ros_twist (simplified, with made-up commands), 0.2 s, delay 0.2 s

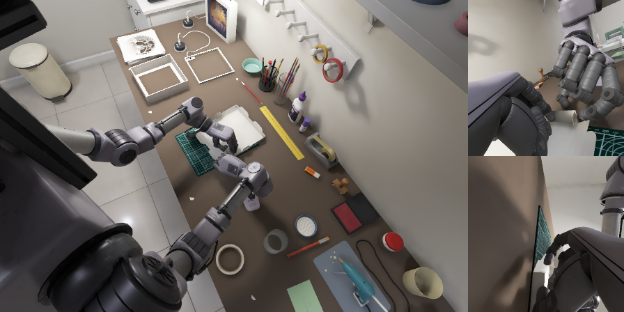R 490 -19 21, 57 53 -63, -58 80 16, 20, tips 15 23 109, 23 70 110, 5 44 74, -11 40 66, -27 38 59. L 524 -9 18, -8 -58 -81, -40 77 -50, 0, tips 21 -44 80, 21 -54 126, 5 -51 125, -11 -40 66, -27 -37 60. Base. Camera 131 -295 914, 39 26 -88, 64 -77 5

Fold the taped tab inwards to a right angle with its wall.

right_twist: {linear: {x: -0.024, y: -0.112, z: 0.108}, angular: {x: 0.00, y: 0.00, z: 0.00}}
right_gripper: {position: 0.040}
right_thumb: {thumb_x: 0.000, thumb_y: -0.019, thumb_z: 0.027}
right_index: {index_x: -0.002, index_y: 0.014, index_z: 0.024}
right_middle: {middle_x: 0.000, middle_y: 0.000, middle_z: 0.000}
right_ring: {ring_x: 0.000, ring_y: 0.000, ring_z: 0.000}
right_little: {little_x: 0.000, little_y: 0.000, little_z: 0.000}
left_twist: {linear: {x: 0.015, y: 0.071, z: 0.157}, angular: {x: 0.00, y: 0.00, z: 0.00}}
left_gripper: {position: 0.000}
left_thumb: {thumb_x: 0.000, thumb_y: 0.000, thumb_z: 0.000}
left_index: {index_x: 0.000, index_y: 0.000, index_z: 0.000}
left_middle: {middle_x: 0.000, middle_y: -0.014, middle_z: 0.002}
left_ring: {ring_x: 0.000, ring_y: 0.000, ring_z: 0.000}
left_little: {little_x: 0.000, little_y: 0.000, little_z: 0.000}
cmd_vel: {linear: {x: 0.000, y: 0.000}, angular: {z: 0.00}}
